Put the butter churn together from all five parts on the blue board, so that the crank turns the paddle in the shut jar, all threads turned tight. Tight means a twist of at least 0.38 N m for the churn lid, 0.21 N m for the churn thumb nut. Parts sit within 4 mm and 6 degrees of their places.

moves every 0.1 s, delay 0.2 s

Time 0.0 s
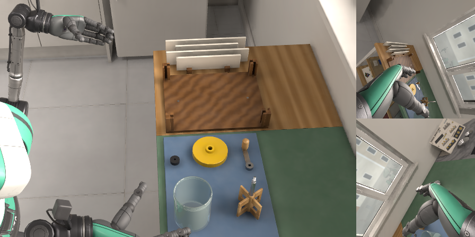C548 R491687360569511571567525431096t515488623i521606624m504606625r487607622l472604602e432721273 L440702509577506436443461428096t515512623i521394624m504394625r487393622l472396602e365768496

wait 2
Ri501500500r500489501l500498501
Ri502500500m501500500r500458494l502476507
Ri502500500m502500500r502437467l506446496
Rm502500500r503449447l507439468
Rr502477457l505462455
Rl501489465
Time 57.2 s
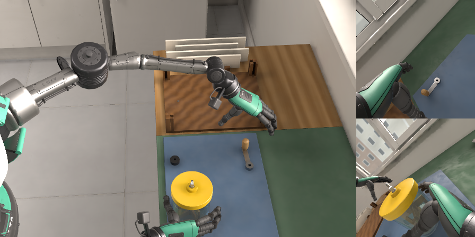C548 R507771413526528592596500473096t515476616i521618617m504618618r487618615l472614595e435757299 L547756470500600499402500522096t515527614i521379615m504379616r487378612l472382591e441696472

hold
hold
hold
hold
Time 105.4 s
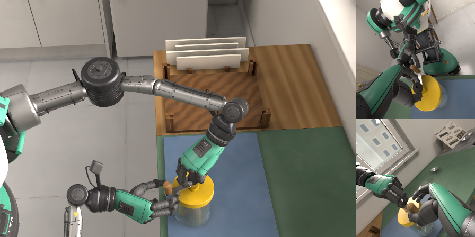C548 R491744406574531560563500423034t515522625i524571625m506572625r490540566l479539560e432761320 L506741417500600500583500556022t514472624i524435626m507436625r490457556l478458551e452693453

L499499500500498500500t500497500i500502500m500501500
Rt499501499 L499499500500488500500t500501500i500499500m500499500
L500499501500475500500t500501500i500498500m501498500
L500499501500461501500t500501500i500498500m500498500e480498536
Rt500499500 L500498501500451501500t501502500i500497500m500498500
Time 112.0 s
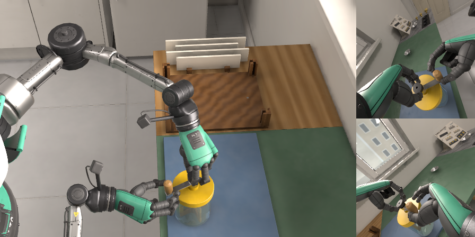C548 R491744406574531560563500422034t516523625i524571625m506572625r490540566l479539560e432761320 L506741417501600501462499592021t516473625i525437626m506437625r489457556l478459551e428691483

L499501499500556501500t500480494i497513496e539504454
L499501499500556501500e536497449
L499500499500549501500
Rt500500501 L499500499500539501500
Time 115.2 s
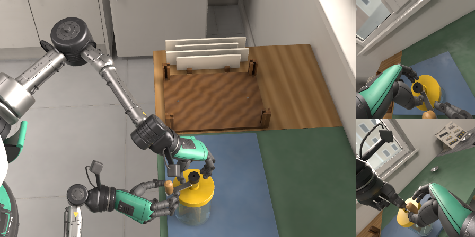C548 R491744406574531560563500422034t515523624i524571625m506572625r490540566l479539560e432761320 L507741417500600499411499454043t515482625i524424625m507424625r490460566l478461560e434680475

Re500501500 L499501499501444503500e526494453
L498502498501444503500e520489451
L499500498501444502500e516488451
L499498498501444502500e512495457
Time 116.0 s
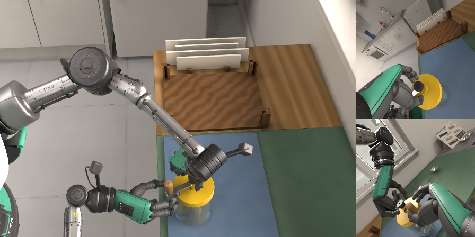C548 R491744406574531560563500422034t515523624i524571625m506572625r490540566l479539560e432762320 L506741417500600500545500411043t515482625i524424625m507424625r490460566l478461560e451676442

hold
hold
L501500501t500498500m500502500
L501500502500501499500t500494500i500504501m500505500e499495499
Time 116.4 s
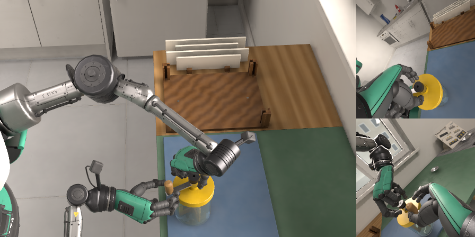C548 R491744406574531560563500422034t515523624i524571625m506572625r490540566l479539560e432762320 L506741417500600500563500422043t515482625i524424625m507424625r490460566l478461560e453679440

Lm500505500e498495500
L500499501500500500500t500495500i500505500m500505500
Lt500495500i500507500m500505500
Lt500495500i500507500m500505500
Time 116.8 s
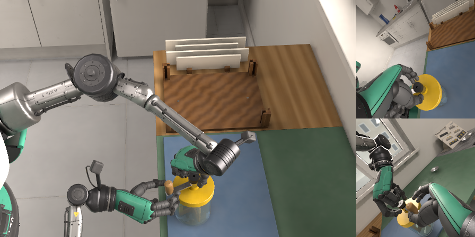C548 R491743406574531560563500423034t515523624i524571625m506572625r490540566l479539560e432761320 L507741418501600500562500422035t515478625i524427626m507428625r490460566l478461560e453677440

Lt500495500i500506500m500506500
Lt500500499i500507500m500506500
Lt500498499i499503499m500501499
L500499500500502500500t501489497i499505498m499503498r500500499l501500499
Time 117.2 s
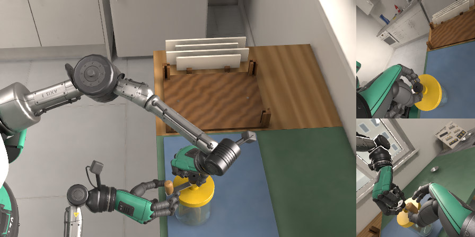C548 R491744406574531560563500423034t515523624i524571625m506572625r490540566l479539560e432761320 L507741418500600500563500422025t515474625i524433626m507434626r490460566l478461560e453678440

L500499500500512500500t502480495i498507497m499505497r500500497l501500497
L500499500500525499500t502477493i498510497m499508497
L499499500500539499500t502479494r500500497l501499497
L499499500500549499500i499511497m500509497r500500497l501499497e485481524
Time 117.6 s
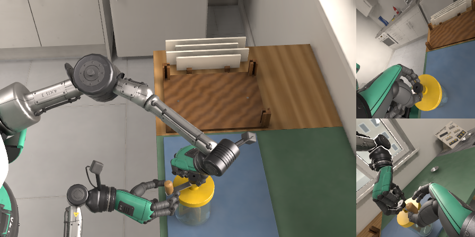C548 R491744406574531560563500423034t515523624i524571625m506572625r490540566l479539560e432761320 L507741418500600500558500418023t515473624i524435625m506436625r490460565l479461558e452677440

Rt500500501 L500499500500555499500
L500498500500556499500t501480494m500508497r500500497l500500498e479483533
L500498500500555499500
Rt499501500 L500498501500555499500r500499497l500500498e474493540
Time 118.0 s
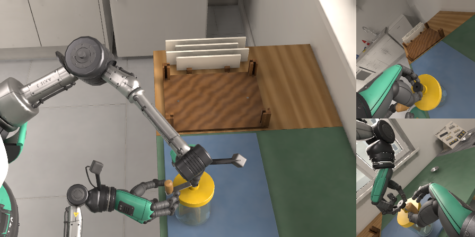C548 R491744406574531560563500423034t515522624i524571625m506572625r490540566l479539560e432761320 L507741418500600500496500400022t515472624i524435626m506436625r490460561l479460555e447671449

L500498501500555499500
L500498501500555499500e469505545
L501498501499555499500r500499498l500499499
L501498501499555499500e469514539
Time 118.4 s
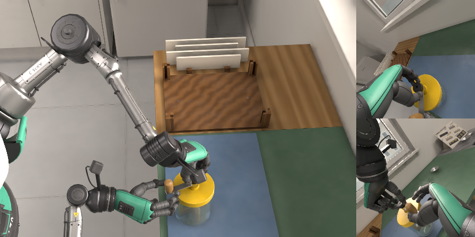C548 R491744406574531560563500423035t515522625i524571625m506572625r490540566l479539560e432762320 L507742418499600501426500432022t515472624i524435626m506436625r490459558l479460553e437668465

L500499502499552499500
Rt500502499 L501498502499548499500
L501498501499545499500t500480494r500499499l500499499
L501499501499543499500
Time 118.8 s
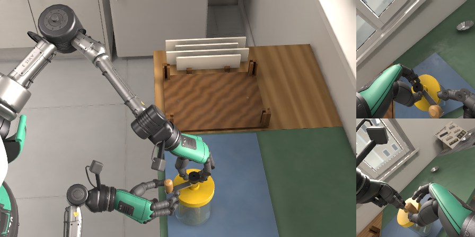C548 R491744406574531560563500423035t514522625i524571625m506572625r490540566l479539560e431761320 L506742418499600501400499503022t515472624i524435626m506436625r490458557l478459552e426673480

Rt500501500 L501499501499543499500e501528509
L501499502499544500500
L501500502499545501500
Rt501501500 L501500501499548501500
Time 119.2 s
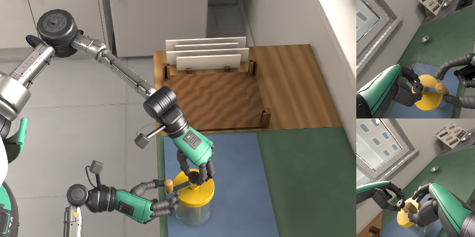C548 R491744406574531560563500423034t515523624i524571625m506572625r490540566l479539560e431761320 L507741418501600501422500562022t515472624i524435626m506436625r490458556l478458551e423682485

L500500500499552501500
L500500499499555501500e535510470
L500500499499556501500
L499500499499556500500t500481494i498512496r499499500
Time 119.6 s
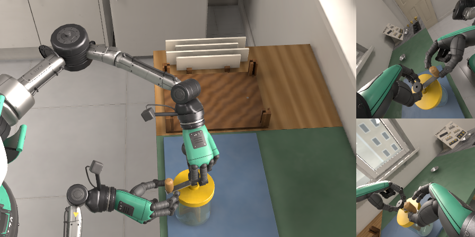C548 R491744406574531560563500422034t515523624i524571625m506572625r490540566l479539560e431761320 L507742418501600501478499598021t515471624i525434626m506436625r490458556l478458551e431691481

Rt500501500 L499501499500556501500e535504450
L498501499500550501500
L499500499500541501500
L499500499501526501500
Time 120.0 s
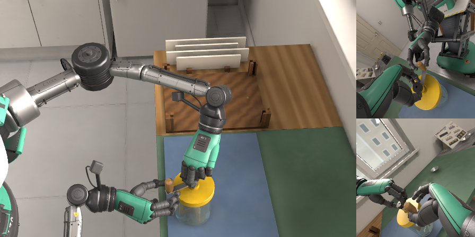C548 R491744406574531560563500422034t515523624i524571625m506572625r490540566l479539560e431761320 L507742418502600500554499584021t514471624i525435626m506435625r490457556l478458551e446693465

L499500499501512501500
hold
Lt503481494m500509496
L499499500t503482495
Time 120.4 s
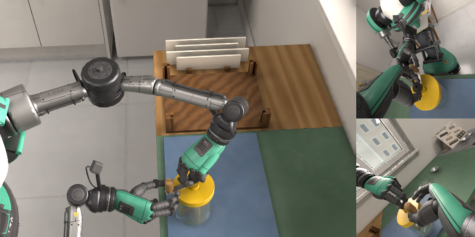C548 R491744406574531560563500422034t515523624i524571625m506572625r490540566l479539560e432761320 L507742418501600500583500556021t513471624i525435625m506435625r489457556l478458551e452694453

Lt501491498i499505499m500504499
L499499500500499500500t499500500i500499500m500500501
L499499500500492500500t500501500m500499500
L500499501500480500500t500501500i500498500m500498500e491497519
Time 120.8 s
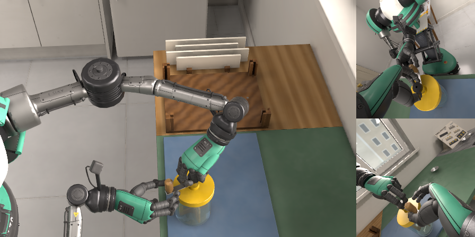C548 R491744406574531560563500423034t515523624i524571625m506572625r490540566l479539560e431761320 L507742418500600500583500555022t514472624i525435625m506435625r489457556l478458551e452694453

Rt500499500 L500499501500466501500t500501500i500498500m500498500
Rt500499500 L500498501500453501500t500503500i500497500m500497500
R500500501500501500500 L500498501499445501500t501508500i500492500m500491499r500500503l500501501e467496549
R500500501500502500500 L500497501499443500500i499493500m500490499r500502506l501502505
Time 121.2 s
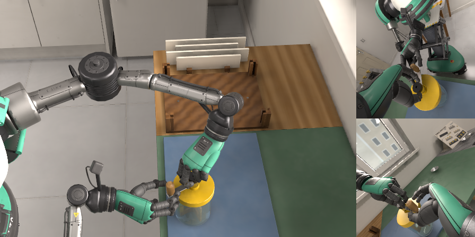C548 R491744406574531560563500423034t515523624i524571625m506572625r490540566l479539560e432761320 L507742418500600501566499575026t513474624i525432626m506432626r489457556l478458551e448693460

R500499502500503500500 L500498500499442500500t502505500m500494500r500501504l500501504
R501499502500504500500 L500498500499442500500t501502500r500502505l501501506e463489533
R502500503500505500500 L500498500499446500500m500501500
R502500503500504500500e499499507 L499498499499451499500r501502503l501501504e474479515
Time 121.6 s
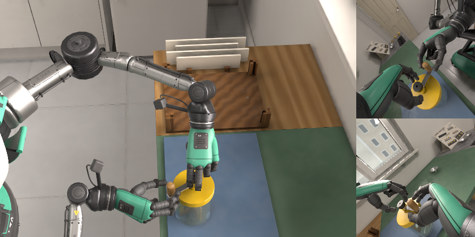C548 R491744407575531558561500421034t515522624i524571625m506572625r490540566l479539560e431761322 L507742418500600501493499600042t514481624i524425626m506423625r490458561l478460554e434691478

R501501502500504500500e501499508 L499499499499455500500r500500502
R501500502500504500500e503497508 L500499499499457500500r500500502
R501500502500504500500e505496507 L500500499500458500500
R502499502500503500500e506495506 L499500499501456500500e503494496
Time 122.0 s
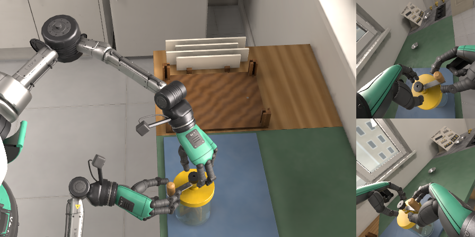C548 R492744408578531554557500418034t515522624i524571625m506572625r490540566l479539560e431761325 L507741418499600500429499571043t515482624i524425626m506424625r490460565l479461559e424684485

R501500502500503501500e506495505 L499500499501453501500e512505493
R501500502e506495504 L500500499500449500500
R501500501500501500500 L501499499500446500500
L500499499501443501500
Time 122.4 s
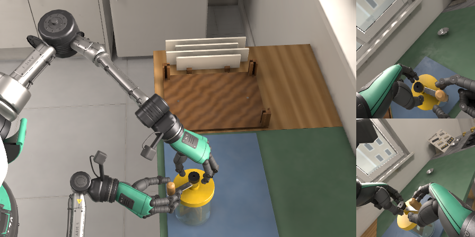C548 R493744408581531550552500415034t515522624i524571625m506572625r490540566l479539560e433759328 L506742418499600500401499516043t515482624i524425626m506424625r490460566l479461559e424681484

L500500498501442502500
L499500498501445501500e533489455
L499501499501454501500
L499499500501466501500e518495470
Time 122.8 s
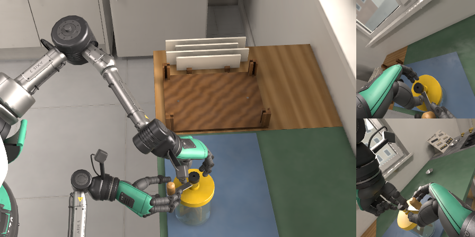C548 R493744409582531549551500414034t515522624i524571625m506572625r490540566l479539560e434758329 L507741418500600499419499441043t515482624i524425626m506424625r490460566l479461559e436677472

L499500499501481502500
hold
hold
L500500500500500500500
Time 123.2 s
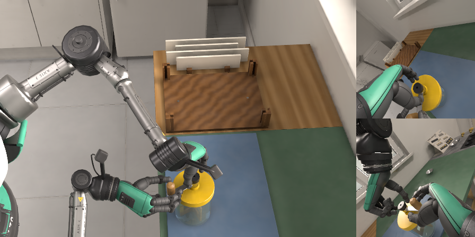C548 R493744409582531549552500414034t515522624i524571625m506572625r490540566l479539560e434757329 L507741418501600500458500409043t515482624i524425626m506424625r490460566l479461559e444675460

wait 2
Lt500496500i500504500m501503500
L500500500500501500500t500495500i500506500m501505500
Lt500495500i500506500m500505500
L500500500500500500500t500495500i500506500m500505500
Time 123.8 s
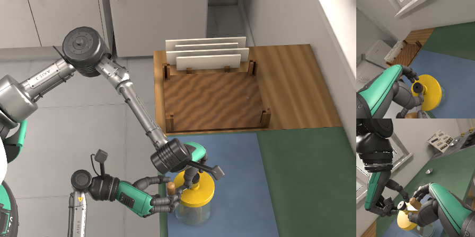C548 R493744408582531549552500414034t515522624i524571625m506572625r490540566l479539560e434758328 L507741418500600500459500409041t515481624i524425626m506424625r490460566l479461559e444675460

Lt500496500i500506500m500505500
L500499500t500496500i500506500m500505500
Lt500495500i500506500m500505500
Lt501500500i500501500m500505500
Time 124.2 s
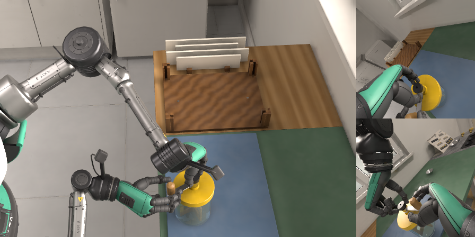C548 R493744409582531549552500414034t515522624i524571625m506572625r490540566l479539560e434758328 L507741418500600500458500409028t515475625i524433626m506431625r490460566l479461559e444675460

Lt500498499i500503499m500501500
Lt501485496i499509497m500505498r500500499l500500499
Lt502472491i498514495m499510495r500500497l500500497
L499500500500501500500m499511495l501500497
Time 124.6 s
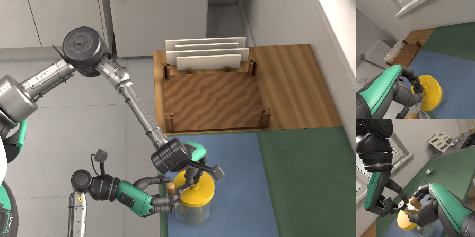C548 R493744409582531549552500414034t515522624i524571625m506572625r490540566l479539560e434758328 L507741418500600500458500409025t515476625i524436626m506435626r490460566l479461559e444675460

L499499500500511500500i497514495r500500497
L500499500500522500500t504475492r500500497l501499497
L500499501500535499500e482499526
L500498501500545499500t504473490i497515495m500511495r500500497
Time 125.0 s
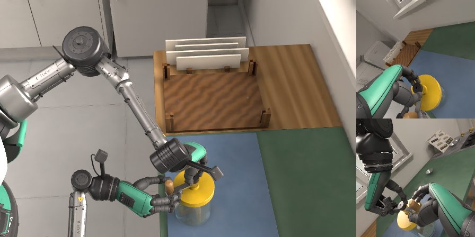C548 R493744408582531549552500414034t515522624i524571625m506572625r490540566l479539560e434758328 L507741418500600500453500412021t514472624i525437625m506436625r490460563l479461557e443675461

L500498501500549499500t504469488i497517494m500512494r500499497l500500498
L500498501500550499500t504466487i497518494m500514494l500500498e470510536
Rt500501500 L500498501499550499500t504465486i497520493m500515494r500499498l500499498
L501497501499549498500r500499498e473513527
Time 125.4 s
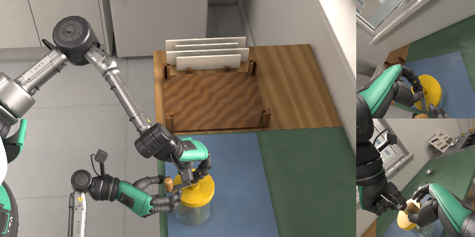C548 R493744409581531549552500414035t515522624i524571625m506572625r490540566l479539560e434758328 L507741418499600500413499452021t515472624i524437626m506436625r490460559l479460554e435676473

L501497501499542498500l500499499
L501497501500532498500
L501498501500518499500t504465485m499515493r499499499l500499499
L501498501
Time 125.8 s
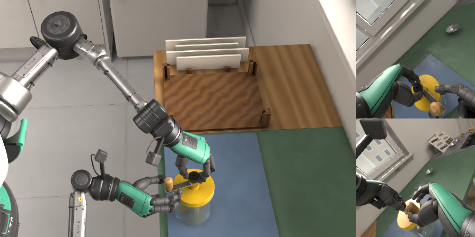C548 R493744409581531549552500414035t515522625i524571625m506572625r490540566l479539560e434758329 L507741418500600500401500516021t515472624i525437626m507436625r490458557l479459552e425681484

Rt499502499
hold
hold
hold
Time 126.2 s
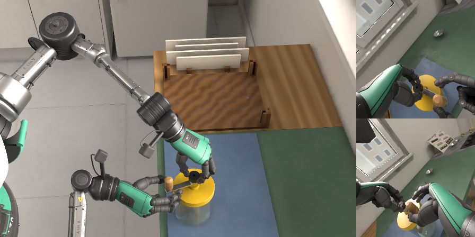C548 R493744409582531549552500414035t515522624i524571625m506572625r490540566l479539560e434758329 L507741418500600501405500532021t515472624i525437626m507436625r490458556l478458551e423683485

Rt500501500 L500499500500510500500
L500499500500521500500
L500499501500532500500e499508504
Rt500501500 L500499501500539500500
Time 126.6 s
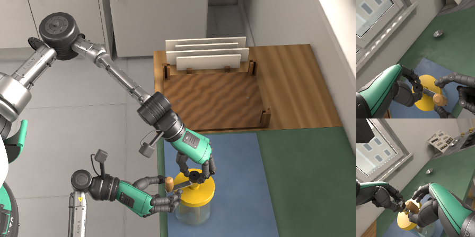C548 R493744409582531549552500414034t515523624i524571625m506572625r490540566l479539560e434758329 L507741418500600500407500536021t515472624i525437626m507436625r490458556l478458551e423683485

Rt500501501 L501499501500543499500
L500499501499543499500
L500499501499537499500e516508490
L500499500499529500500
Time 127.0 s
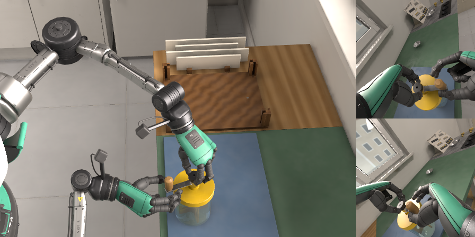C548 R493744409582531549552500414035t515522624i524571625m506572625r490540566l479539560e434758329 L507741418500600501436499577021t516472624i525436626m507436625r490458556l478458551e425688485

L500498500500517500500
hold
Rt500503499 Lt501467486i496521492r500499500
L500499500
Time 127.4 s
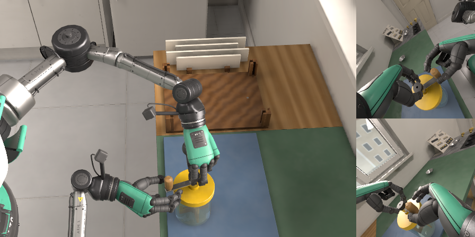C548 R493744409581531549552500414036t515521625i524571625m506572625r490540566l479539560e434758329 L507741418500600500472500596021t517472624i525436626m507436625r490458556l478458551e430691482

Rt500504499
hold
L500499500500502500500
L500499500500508500500
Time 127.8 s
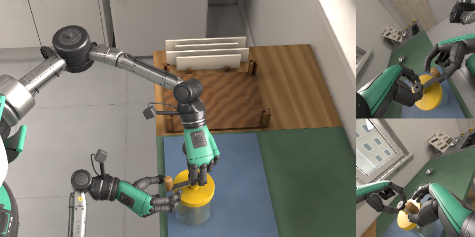C548 R493744409582531549552500414035t515522625i524571625m506572625r490540566l479539560e434758329 L507741418500600500473500596021t517472624i525436626m507436625r490457556l478458551e430691482

L499499500500516500500t500467486
L499500500500525500500
Rt501504499 L500500500500531499500
L500500500500529500500
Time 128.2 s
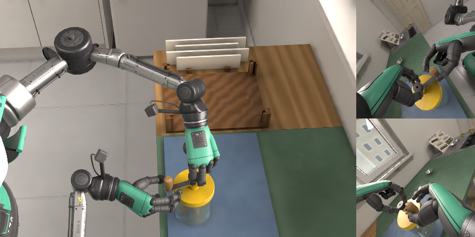C548 R493744409582531549552500414035t515522625i524571625m506572625r490540566l479539560e434758329 L507741418500600500483500599021t517472624i525436626m507436625r490457556l478458551e432692480

L499500500500522500500t498467486e516499483
L499500500500513500500
R499499499t500506499
hold
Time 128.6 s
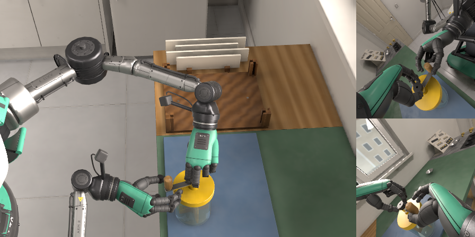C548 R493744409581531549552500414036t515520624i524571625m506572625r490540566l479539560e434758329 L507741418500600499520501598021t518471624i525435626m506436625r490457556l478458551e439693473

Rt500507499
hold
hold
Rt501507499 L499499500501506500500t496467486i496522491
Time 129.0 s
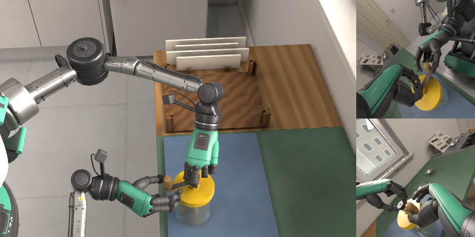C548 R493744409582531549552500414036t515521624i524571625m506572625r490540566l479539560e434758329 L507741418500600499525501597021t518471624i525435626m506436625r490457556l478458551e440693472

L498499500501511500500
L499500500500514500500
Rt501507499 L499500500500513500500
L499500500500509500500
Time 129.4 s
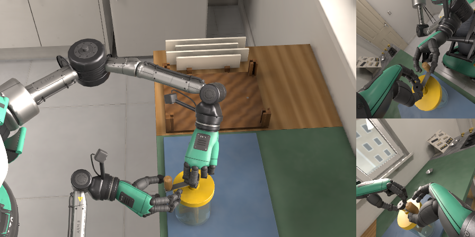C548 R493744409582531549552500414035t515522624i524571625m506572625r490540566l479539560e434758329 L507741418500600500531500595021t517471624i524436626m506436625r490457556l478458551e442693471

hold
Rt500508499
Lt495467486
hold
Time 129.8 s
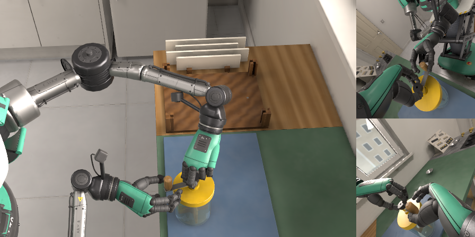C548 R493744409581531549552500414035t515522624i524571625m506572625r490540566l479539560e434758329 L507741418500600499543501590021t517471624i524436626m506436625r490457556l478458551e444694468

hold
Rt501501499i500506500m500506500e504498498 L499499501501500500500t497483495i499511497m500508497
Rt501494499i500510500m500510500 Lt501500500i500500501m500501500
Rt501493499e508494497 Lt501501500i500499500m500499500
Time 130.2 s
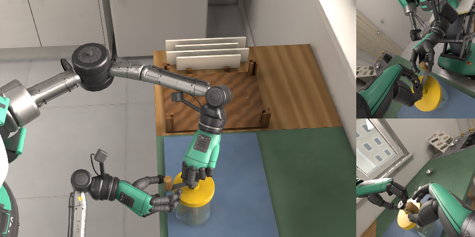C548 R493744409581531549552500414034t515522624i524571625m506572625r490540566l479539560e434758329 L507741418500600499543501590021t516471624i524436626m506436625r490457556l478458551e444694468

Rt501494500i500505500 Lt500501500i499499500m500499500
Rt500495500 Lt499501499i499499499m500498499
L499498500t499502499i500498499m500498499
Rt499498500 L499488501t499507500i500491499m500491500r500502503l500501503
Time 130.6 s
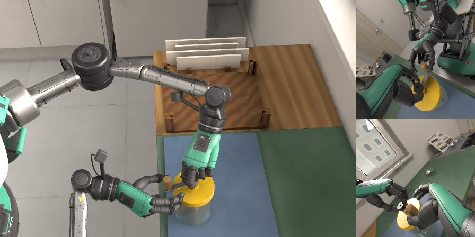C548 R493744408582531549551500414051t516515624i524581625m506581625r490540566l479539560e437756328 L507741418500600500543500590026t518474625i524433627m506434626r490457556l478458551e444694468

R500498500e504497500 L498476503499497499500t498512500i500487499m500487500r500503504
R499491500e511491500 L494470509498488496500t498512500i500487499m500487500r500502506l501502506
R499482498e514488500 L490472516496480493500t499508500i500493500m500493500r500500504l500501503
R499473490e507495497 L487476522494475491500r500500503l500500503
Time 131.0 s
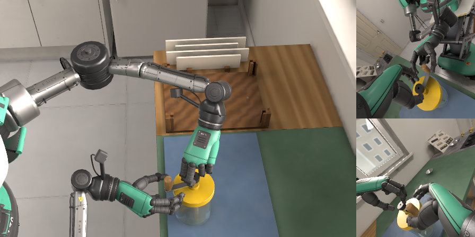C548 R493744408582531549551500414055t515512624i524582625m506582625r490540566l479539560e437756328 L506737418501600500541500591040t516480624i523425626m506425625r490459559l478459553e443692469

R500468480e497504493 L485481523493474492500r500500502l500500502
R502472469e496507484 L485484522492473492500r500500502
R503479463e500504476 L486485521491474492500r500500502
R502485468e502501477 L487486521491474493500r500500502l501500501
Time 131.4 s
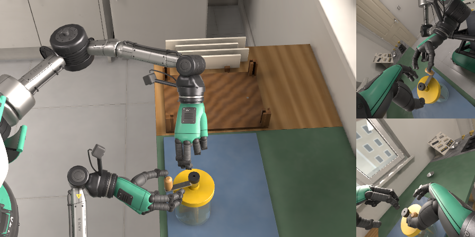C548 R493734405581531549552500414055t515511624i524582625m506582625r490540566l479539560e440754326 L502727426513599495510504599055t515488624i524418626m506418625r490460563l478460557e427690484

R501488478 L488486521490475493500
R501492489 L489488518491480494500
R500497496 L491492514493485496500l500501501
L495495507496492498500
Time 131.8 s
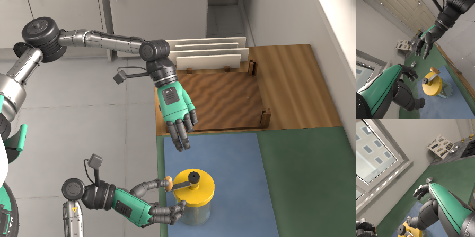C548 R494727392581531549552500414055t515511624i524582625m506582625r490540566l479539560e440755318 L497721434527596490475517595056t515489624i523418626m506418625r490460566l479460559e406693495

hold
hold
hold
hold
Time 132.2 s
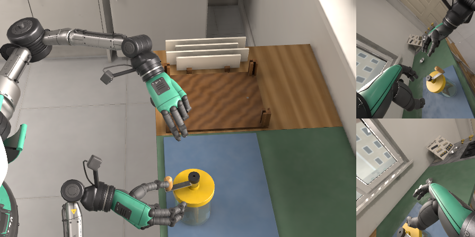C548 R494727391581531549552500414055t515511624i524582625m506582625r490540566l479539560e440755317 L495719437532594487463525589056t515489624i523418626m506418625r490460566l478461560e397695497

hold
hold
hold
hold
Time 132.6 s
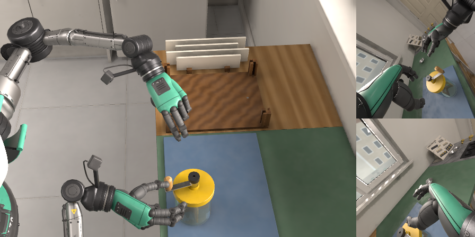C548 R494727391581531549551500414055t515511624i524582625m506582625r490540566l479539560e440755317 L495719437532594487463525589056t515489624i523418626m506418625r490460566l478461560e398695497

hold
hold
hold
hold
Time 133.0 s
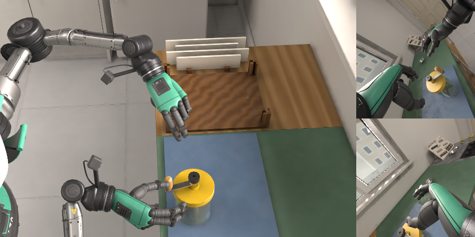C548 R494727391581531549551500414055t515511624i524582625m506582625r490540566l479539560e440755317 L495719437532594487463525589056t515489624i523418626m506418625r490460566l478461560e398695497

done
